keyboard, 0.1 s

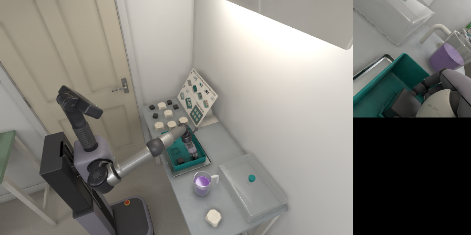R 84 1061 782, 16 99 6, 33 0 -94, 21, tips 13 16 104, 12 61 105, 5 38 52, -8 35 47. Base. Camera 1099, -2 68 73, 100 3 0

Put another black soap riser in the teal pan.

> f3 w1 x15
